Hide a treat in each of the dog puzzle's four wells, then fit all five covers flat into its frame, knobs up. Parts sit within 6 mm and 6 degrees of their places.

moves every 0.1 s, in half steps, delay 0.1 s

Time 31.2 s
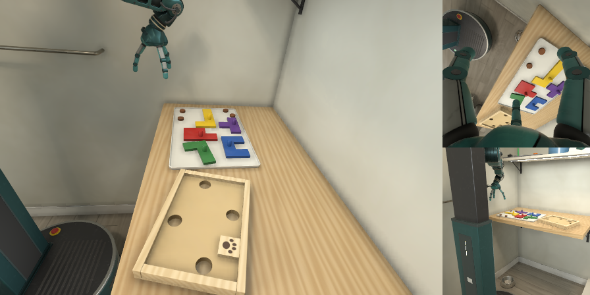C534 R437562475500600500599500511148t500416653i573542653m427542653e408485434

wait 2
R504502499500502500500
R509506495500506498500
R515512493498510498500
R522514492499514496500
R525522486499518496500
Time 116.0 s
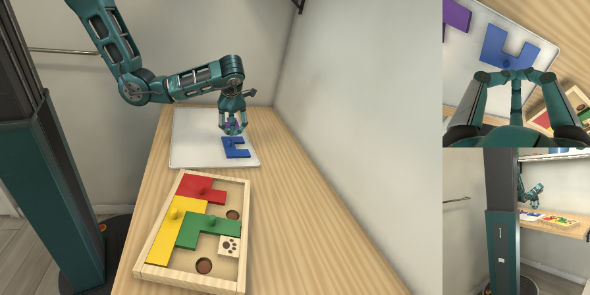C534 R516595413514599502505501400000t500491649i507504649m494504649e445554398

Rt500511494i486492491m515492491
Rt500512494i485491490m515491490
Ri487492491
R497502504499502504500t500505497i491495494m509495494
R496508513498502510500t500500501i497498499m502499499
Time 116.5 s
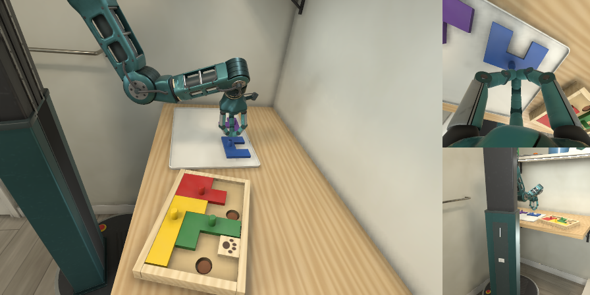C534 R516596415509600501504501400000t500492649i506504649m495503649e447553399

R498516514498502512500t500489503i509505503m490506503
R499522508498502512500t500484503i515508503m485509503
R500518502
hold
hold
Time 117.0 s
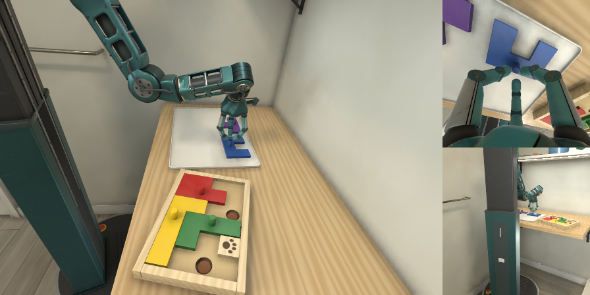C534 R515600417501600500503500400025t500478652i517510652m483510652e450552400

hold
R500510502
R502520502
R502526502
R502522500
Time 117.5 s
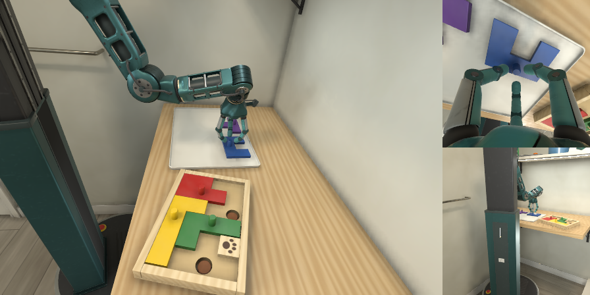C534 R515603417501600500502500400032t500476653i521512652m479512652e450552400

R500518500
R500514500t500503500i498499500m502499500
R500510500t500509500i493496500m507496500
R500504500t500512500i490494500m510494500
Rt500504498i495497498m505497498
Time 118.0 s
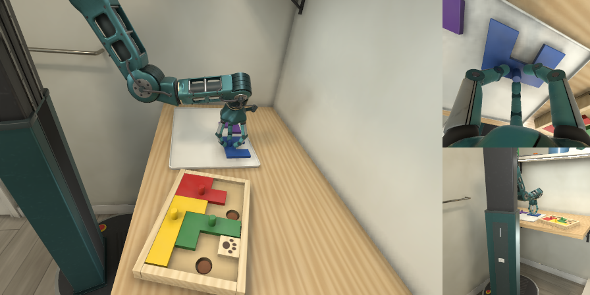C534 R515607417501600500503500400028t500479653i519511652m481511653e449552400

Rt500501500i499499500m501499500
Rt500504498i496498498m504498498
R500498500t500510497i489493495m512493495
R500488500t500515493i482490490m518489490
R500476498t500515492i481489488m519489488
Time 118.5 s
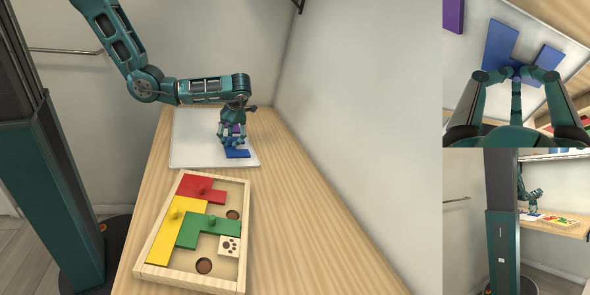C534 R515607417501600500503500400014t500485652i514508652m486508652e449552400

R505462497501498496500i482490489
R510454492501498492500
R522450479503496482500
R534452469503494472500
R539462464501494468500
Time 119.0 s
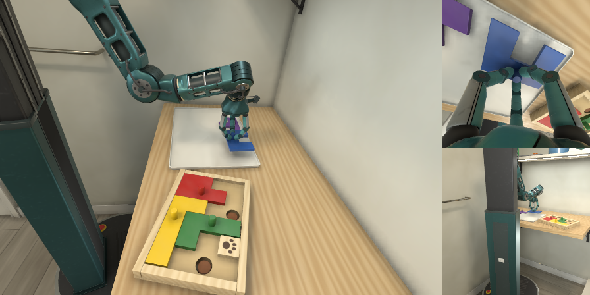C534 R518597415508600501504501400012t500486652i513507652m487507652e449552399

R539474460500494465500
R538482458498494465500
R536486457496492465500
R534490455492494464500
R532492453490494464500
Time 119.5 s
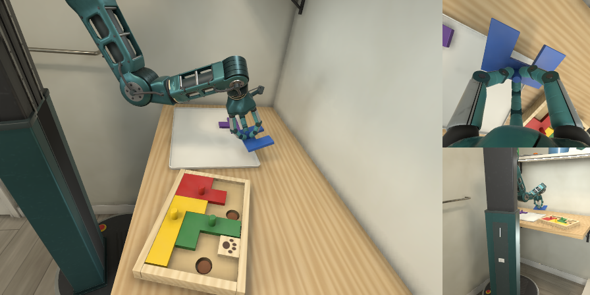C534 R529590405538593502510498401012t500486652i513507652m487507652e446554395

R526492454490496466500
R522494455489496468500
R519496461491498472500
R513498470490494478500
R507498485478480488500
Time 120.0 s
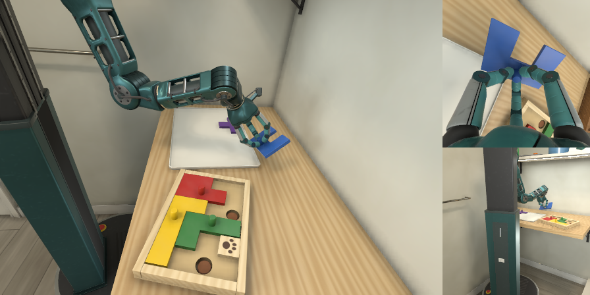C534 R537588393563577497512486402012t500486652i513507652m487507652e440556393

R501500494462462497500
R500498500447442503500
R500500500434430507500
R502500502430424506500
R502498502428422506500
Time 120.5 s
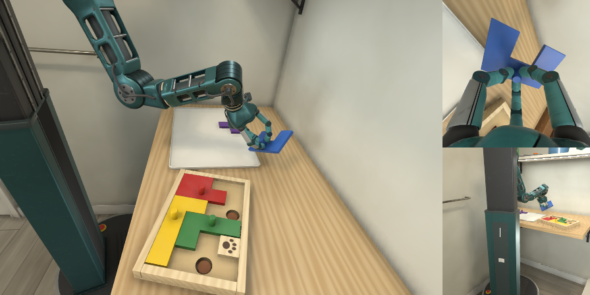C534 R538588390568573495547452426012t500486652i513507652m487507652e444554394

R500498502428422506500
R498498502428422506500
R500500500428422506500
R500498500428422506500
R500500500426422506500
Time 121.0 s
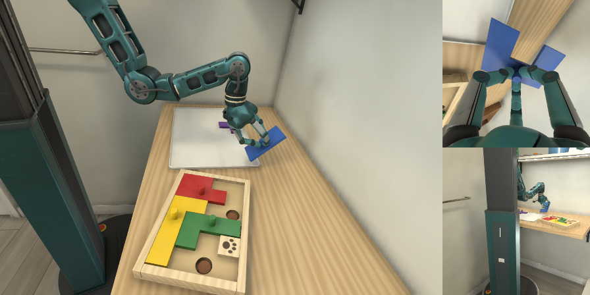C534 R538588391568573496573433513012t500486652i513507652m487507652e448553398

R500500500428426504500
R498500502438436504500
R500498498453450504500
R506496479470470511500
R511494457483488517500
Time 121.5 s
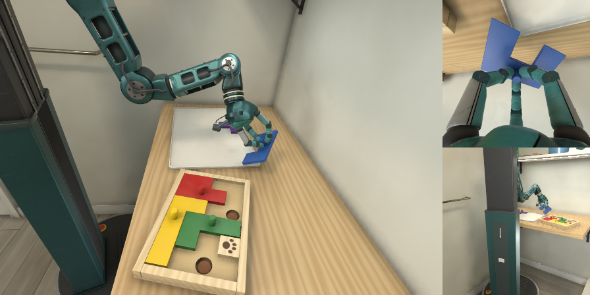C534 R538588390567574496544465583012t500486652i513507652m487507652e443555403

R515496436487496526500
R512498419486496532500
R499502413490494537500
R484506414492492537500
R470508418494490537500
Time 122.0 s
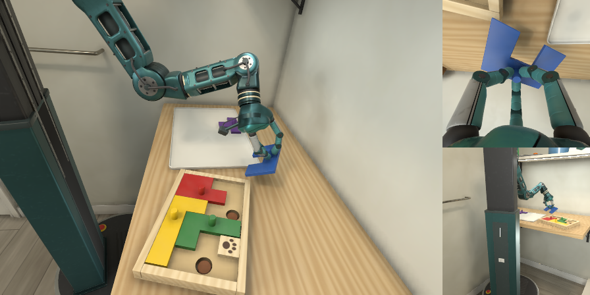C534 R540588373547588490542487590012t500487652i513507652m487507652e455549398

R458508424498490536500
R447508430502490537500
R438512437504488537500
R435518444506486536500
R435524454509488532500
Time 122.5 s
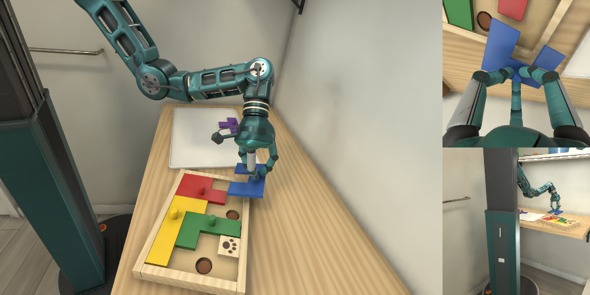C534 R527591353516598493534501594012t500487652i513507652m487507652e460545389

R451532469508492524500
R470536485506494513500
R489524496
R496508499500500502500
R500500500
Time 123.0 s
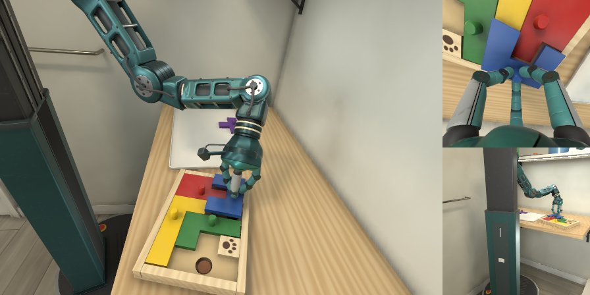C534 R516598346499600500527501596012t500487652i513507652m487507652e459546385

hold
hold
R502502500502496500500t500514493i482491489m519490488
R504504501504494501500i481491489m519490488
R504504499504496501500i481491489m519490488
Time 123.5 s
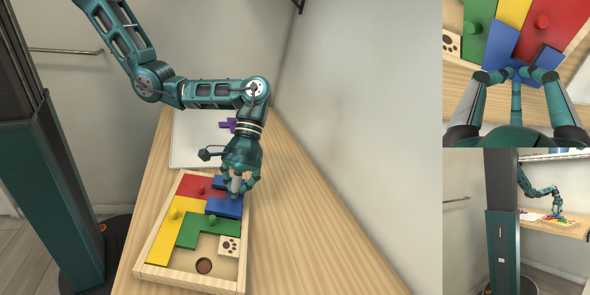C534 R516599346498600500525500597012t500487652i513507652m487507652e459545385

R502504500i481491489m519490489
R500506500i481491489m519490489
R500506502i481491489m519490488
R500508500i482491489m519490488
R500508500i482491489m519490488
